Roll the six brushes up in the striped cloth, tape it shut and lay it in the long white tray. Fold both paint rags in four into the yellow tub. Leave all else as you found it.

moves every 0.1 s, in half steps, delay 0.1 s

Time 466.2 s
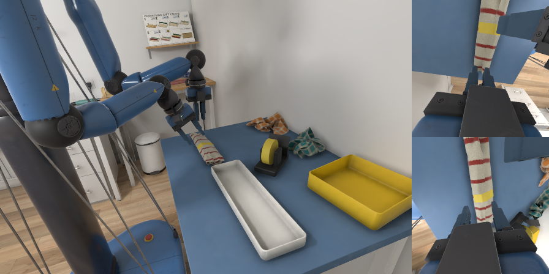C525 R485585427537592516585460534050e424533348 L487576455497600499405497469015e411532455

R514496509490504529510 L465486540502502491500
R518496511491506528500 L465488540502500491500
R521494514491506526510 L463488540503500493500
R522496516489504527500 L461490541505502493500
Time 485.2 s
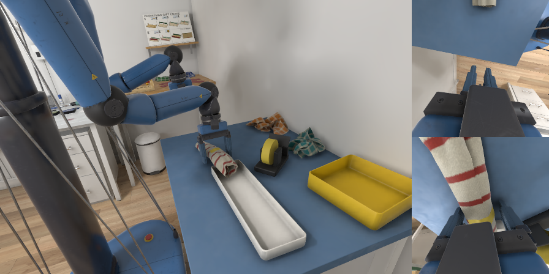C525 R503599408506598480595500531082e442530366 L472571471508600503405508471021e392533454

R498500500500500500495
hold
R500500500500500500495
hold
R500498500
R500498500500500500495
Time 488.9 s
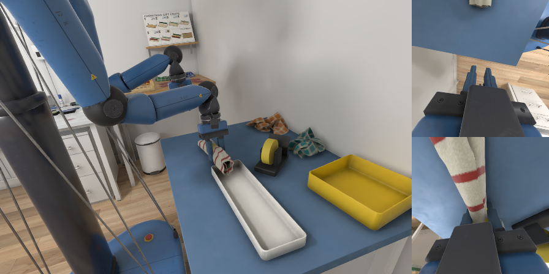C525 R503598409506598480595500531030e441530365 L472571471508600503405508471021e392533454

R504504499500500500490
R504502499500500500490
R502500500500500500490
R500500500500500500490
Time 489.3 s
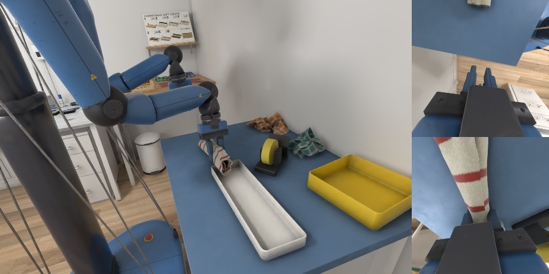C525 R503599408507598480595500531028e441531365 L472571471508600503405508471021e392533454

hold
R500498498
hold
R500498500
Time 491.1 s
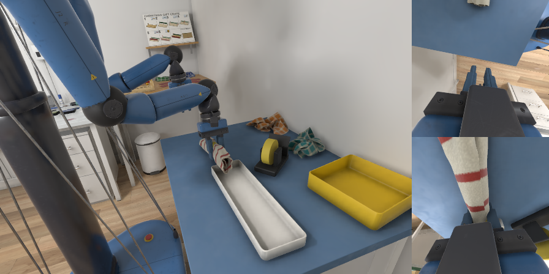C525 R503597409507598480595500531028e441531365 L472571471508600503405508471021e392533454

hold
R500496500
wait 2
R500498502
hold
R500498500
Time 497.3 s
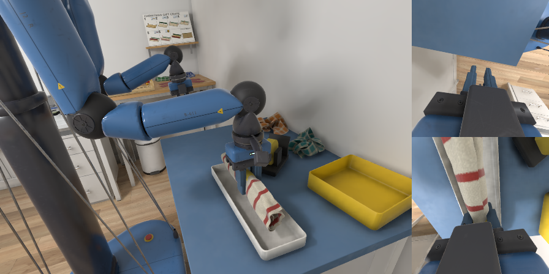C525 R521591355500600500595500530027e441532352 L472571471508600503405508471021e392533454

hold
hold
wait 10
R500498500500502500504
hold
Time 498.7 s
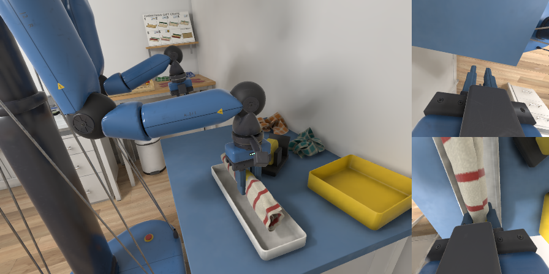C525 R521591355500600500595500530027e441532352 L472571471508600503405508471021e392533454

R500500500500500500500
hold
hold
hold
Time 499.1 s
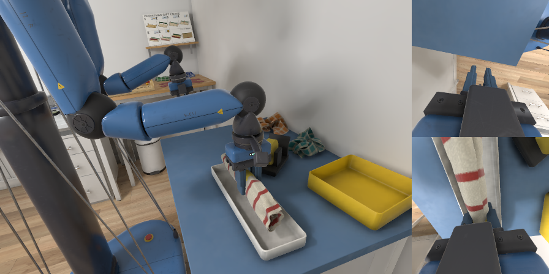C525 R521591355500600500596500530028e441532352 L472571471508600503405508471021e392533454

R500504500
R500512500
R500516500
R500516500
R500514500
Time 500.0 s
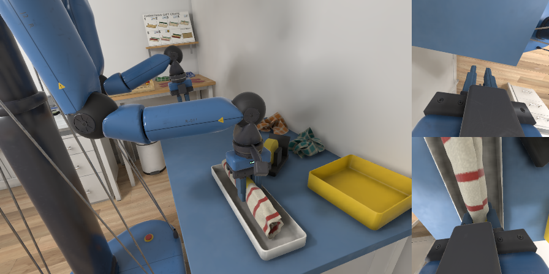C525 R521596355500600500596500530028e441532352 L472571471508600503405508471021e392533454

R500500500
R500502500
R500504500
R500506500
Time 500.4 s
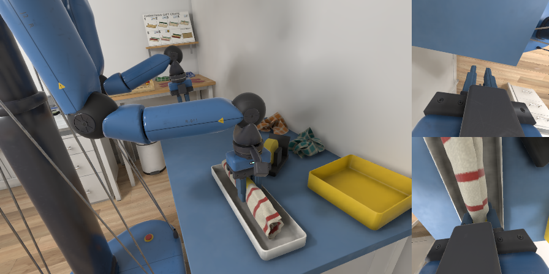C525 R521597355500600500596500530028e441532352 L472571471508600503405508471021e392533454

R500506500
R500504500
R500504500
R500506500
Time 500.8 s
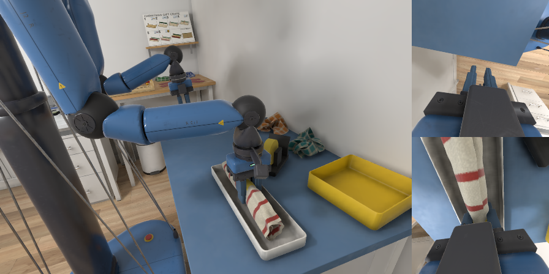C525 R521598355500600500596500530028e441532352 L472571471508600503405508471021e392533454

R498506500
R500504500
R500504500
hold
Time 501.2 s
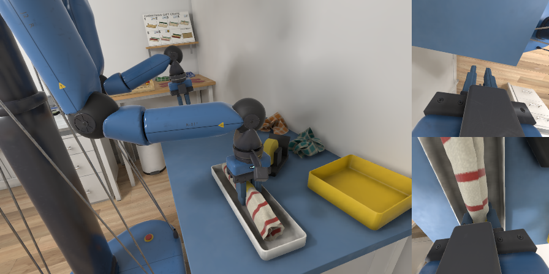C525 R521599355500600500596500530028e442532352 L472571471508600503405508471021e392533454

hold
R500500500500500500510
hold
R500498500
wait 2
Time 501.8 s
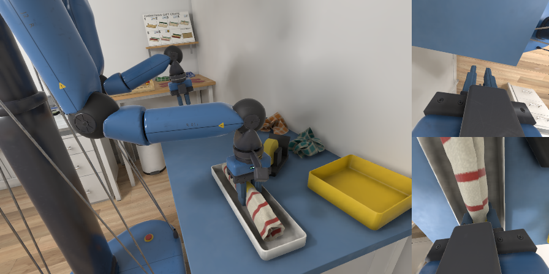C525 R521600355500600500596500530030e442532352 L472571471508600503405508471021e392533454

hold
R498500500500500500508
R500498500
R500498500500500500507
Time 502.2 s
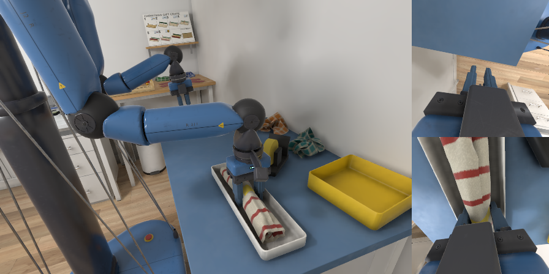C525 R521600355500600500596500530046e442532352 L472571471508600503405508471021e392533454

R500496500
hold
R500498500
R500498500
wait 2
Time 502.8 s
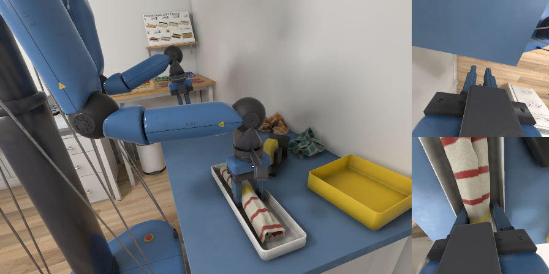C525 R521599355500600500596500530053e442532352 L472571471508600503405508471021e392533454

R500496500500500500503
R500492500
R498490498
R498488498500500500506
R500488500
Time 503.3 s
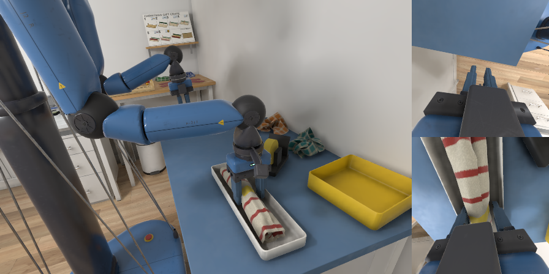C525 R521597355500600500596500530056e441532352 L472571471508600503405508471021e392533454

R500486500500500500503
R500484500
R500484500500500500503
R500482500
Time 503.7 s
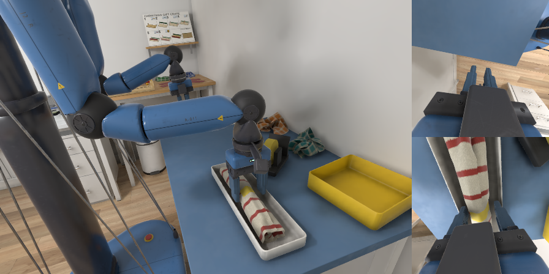C525 R521594355500600500596500530062e441532352 L472571471508600503405508471021e392533454

R498480500
R498478502
R499474504500500500494
R494470509
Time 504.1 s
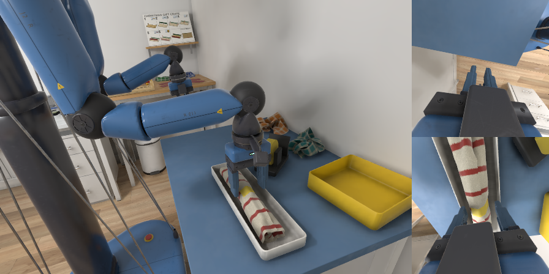C525 R521590355500600500596500530065e441532352 L472571471508600503405508471021e392533454

R489466515500500500490
R484460522
R479456529500500500487
R476454533
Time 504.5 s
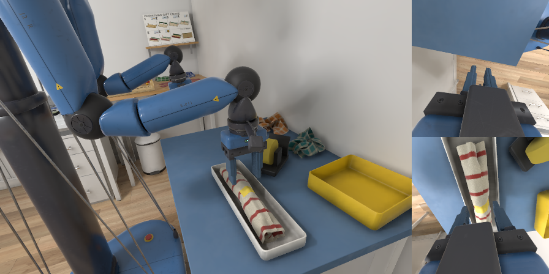C525 R518582358501600500596499530055e439532352 L472571471508600503405508471021e392533454

R478456533
R486472519
hold
R500500500
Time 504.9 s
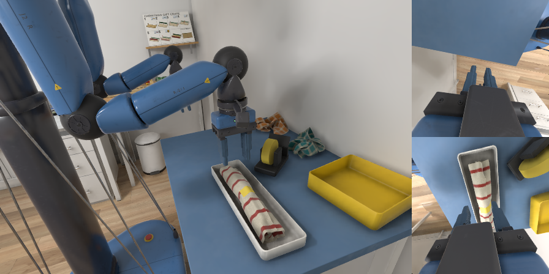C525 R514574364501600500596499529050e437532353 L472571471508600503405508471021e392533454

hold
hold
R500498500e504506501 L500498500e502506500
Re506516501 Le504516501
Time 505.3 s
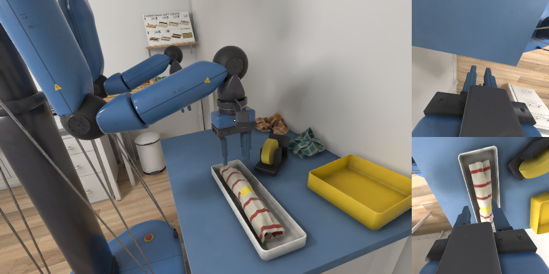C525 R514574364500600500596500529050e437532353 L472571471508600503405508471021e392533454

Re509524502 Le509526502
Re511528502 Le509530502
Re511526502 Le509528502
R500500500e508520500 L500500500e508522500
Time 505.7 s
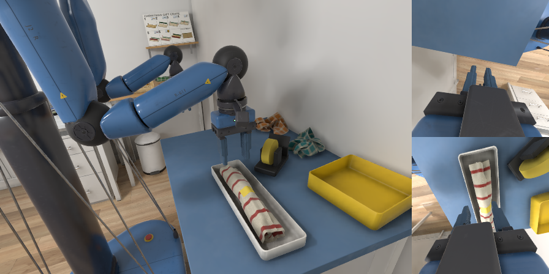C525 R514574364501600500596500529050e438537353 L472571471508600503405508471021e393538454

Re504510501 Le504512501
hold
hold
hold
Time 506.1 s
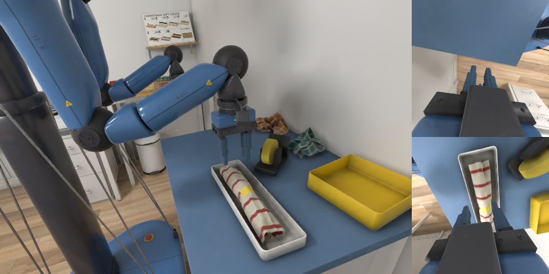C525 R514573364501600500596500530050e439540353 L472571471508600503405508471021e395541454

L502500502500498500500
R497498505 L520500506500488500500
R494496511502500498497 L539500510498476502500
R493494514501500496500 L547500511498472502500
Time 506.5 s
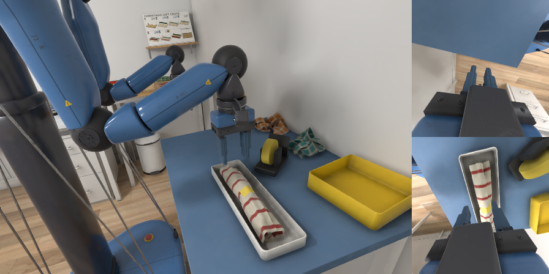C525 R514573365501600500596499530050e439540353 L475571472508600503407508465021e396541455

R490494512501500494500 L547500511498470500500
R490494512503500495500 L547500511498470500500
R491492514503500495500 L545500511498470502500
R491494514501500496500 L545500511498472502500
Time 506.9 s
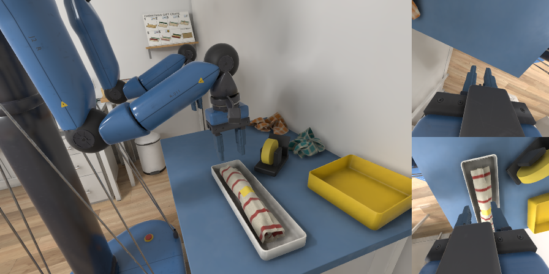C525 R512572368505600502595495529047e435540353 L486571475505600503417506445021e408540457

R491494514501500496500 L547502511498472500500
R491494516501500496500 L547502511498470500500
R489494517501500496496 L547502511498470500503
R487494515501502496500 L547502509498472500500
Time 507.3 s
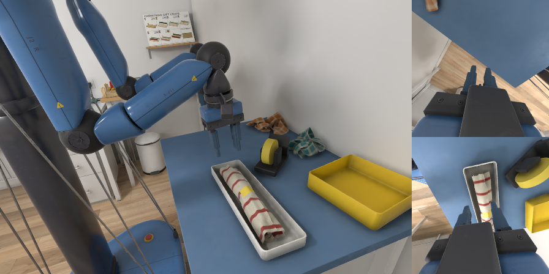C525 R510571372508600502595491529043e433540352 L496572477503600502432504427021e419538460

R487494517503502495500 L545502509498472502500
R489492517503500495500 L545502509498472502500
R489494517501500496500 L545502509498472500500
R488494519501500496500 L547502511498470500500
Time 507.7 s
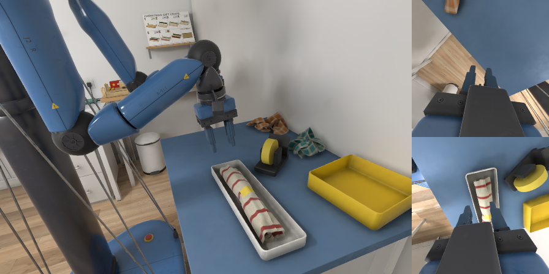C525 R507569375512599504595488529043e429541352 L507573479501600501449502414024e429535462

R488492519501500496497 L547502511498470500500
R487494517501500496500 L545504509498472500500
R487494517503500493500 L545504509498472500500
R486494519503500493500 L547506509500474500500
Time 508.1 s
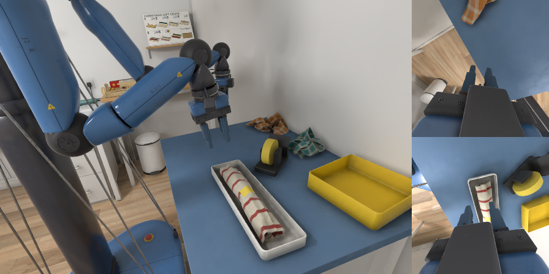C525 R504568379516599505595484528040e426541351 L517574482500600500470500405024e439531464

R486492521503500493500 L546510507500476500500
R486492521502500491500 L546514507500476500500
R486494521502500491500 L547518509500476500500
R486494523502500491500 L547522509500476498500
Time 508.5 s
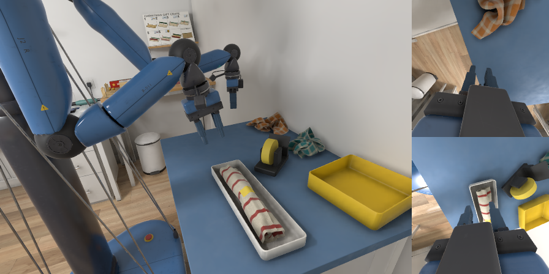C525 R501566384522597506593477528040e422541349 L528577484499600500489500401024e449525466

R486494523502500491500 L547524509502476498500
R484492524504500491500 L544526507502476500500
R482494524505500493500 L544528507500476500500
R484494522503500493500 L542526508500478498500
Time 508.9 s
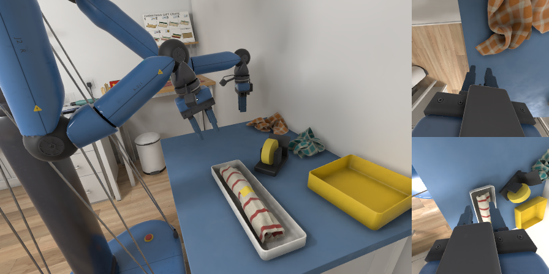C525 R498565389528596508592470527040e419540346 L538583486499600500508500400024e459517468

R488494521503500493500 L538524507500480498500
R489496517501500496500 L527520503500484500500
L513508502
hold
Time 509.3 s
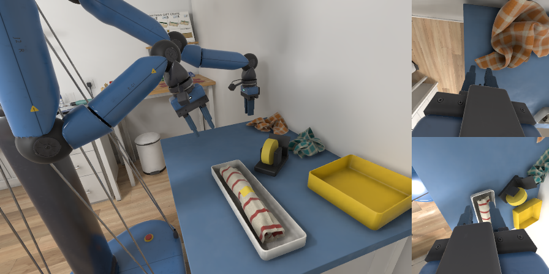C525 R495564393532594509590466527040e417540344 L545587487500600500522500402024e471503471

hold
hold
hold
hold
R500508500e498510498 L500510500e498514498
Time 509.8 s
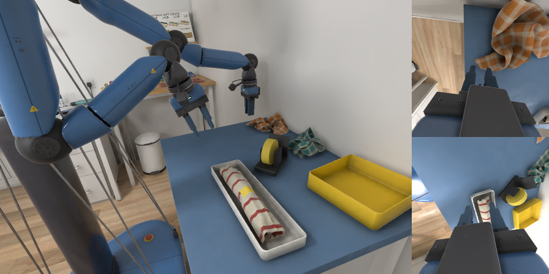C525 R495564393532594510590467527040e417540344 L545587487500600500522500402024e472502471

R500524500e498526498 L500526500e498530498
R500538500e498538498 L500538500e498540500
R500544500e498542498 L500542500e500540500
R500540500e498540498 L500540500e500542500
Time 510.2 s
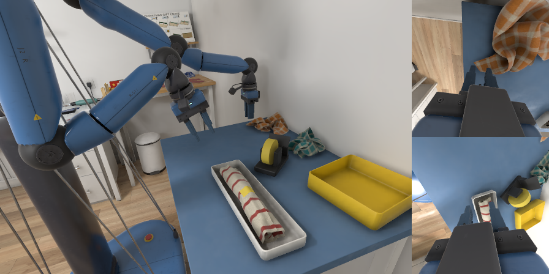C525 R495569393532594510590466527040e417545344 L545593487500600500521500402024e471508471

R500528500e500532500 L500528500e498536498
L500512500e498518498
Le500502500
hold
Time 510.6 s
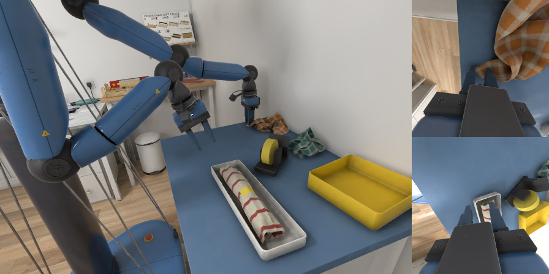C525 R495575393532594510590467527040e417552344 L545599487500600500521500402024e471515471

hold
hold
L502502500
L502504498500500500497
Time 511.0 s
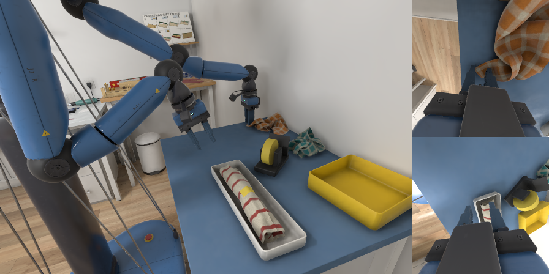C525 R495575393532594510590467527040e417552344 L545599487500600500521500402024e471514471

L502504498
L502504498
hold
hold
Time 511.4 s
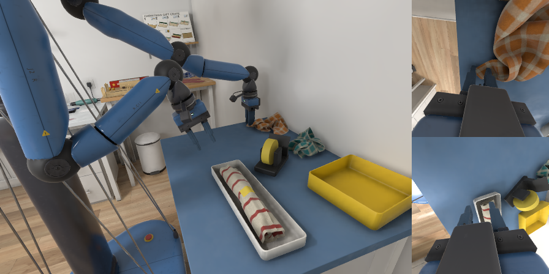C525 R495575393532594510590467527040e417552344 L546600486500600500522500402021e473512471

hold
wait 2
L500504500
L500508500
L500510500
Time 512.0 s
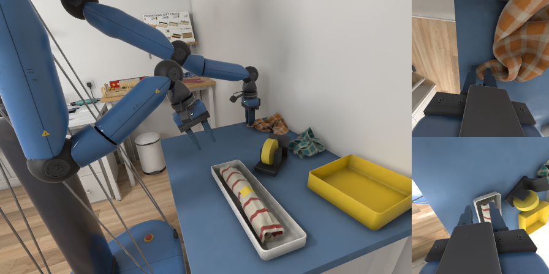C525 R495575393532594510590467527040e417552344 L546601486500600500521500402021e473511471

hold
L498508500
hold
L498508500500500500496
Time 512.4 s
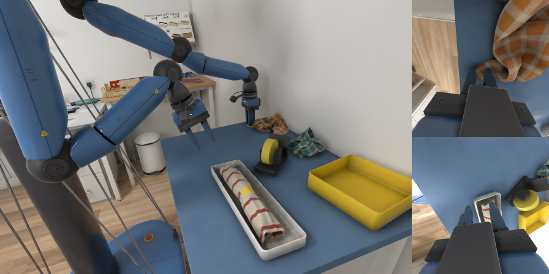C525 R495575393532594510590466527040e417552344 L546601486500600500521500402021e475508472

hold
hold
hold
L496508501502498500496
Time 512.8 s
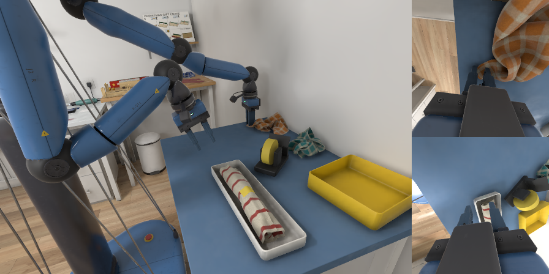C525 R495575393532594510590466527040e417552344 L546601486500600499521499402017e475509471

hold
hold
hold
L496508501500500502494
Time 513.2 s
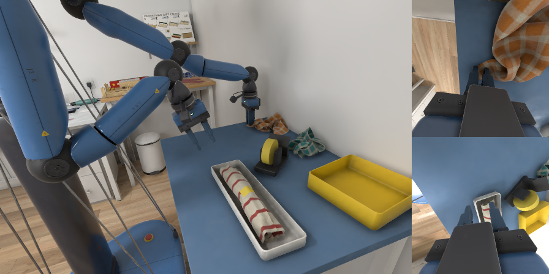C525 R495575393532594510590466527040e417552344 L546601486501600500522500402013e473512471

L496508501500500502494
L496508503500500500495
hold
hold
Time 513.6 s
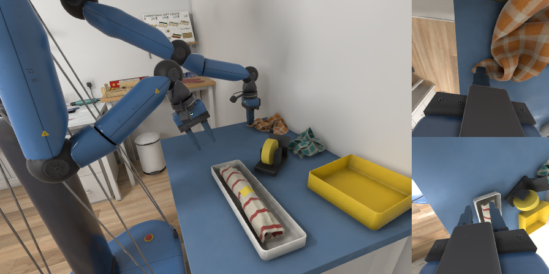C525 R495575393532594510590466527040e417552344 L546601486501600499522499402000e474511471

L496508503502500502500
hold
hold
hold
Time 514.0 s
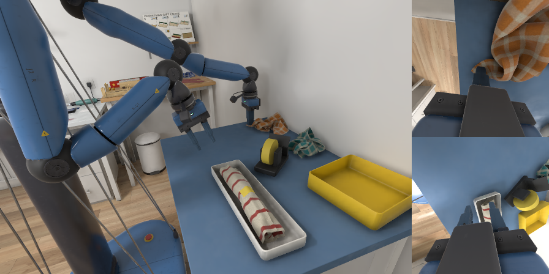C525 R495575393532594510590466527040e417552344 L546601486500600500522500402000e474511471

hold
L496506501
L496504503
L496500503
L494494501
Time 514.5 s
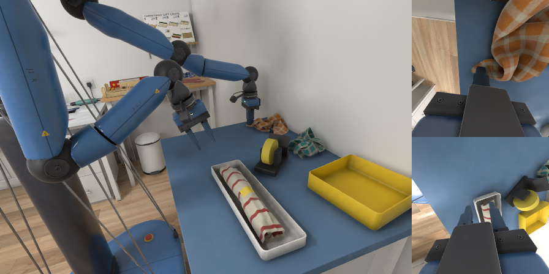C525 R495575393532594510590467527040e417552344 L546601486500600500522500402000e473511471

L496490501500502502500
L498486500
L498484498
L495484497
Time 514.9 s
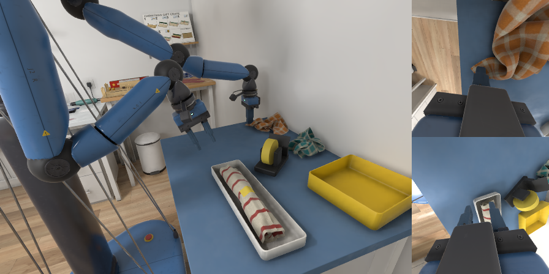C525 R495575393532594510590467527040e417552344 L545598487500600500521500402000e471514471

L498478498
L496476499
L493474497
L493474495
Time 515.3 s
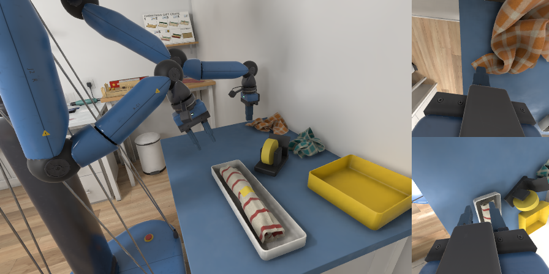C525 R495575393532594510590467527040e417552344 L545594486500600500521500402000e468519470

L497482496
hold
hold
hold
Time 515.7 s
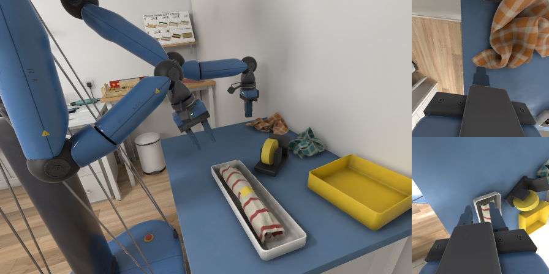C525 R495575393532594510590467527040e417552344 L544590486499600500521500402000e466521469

L501492496500500498510
L505486493501500494516
L506486491503500493500
L508488488501500494525
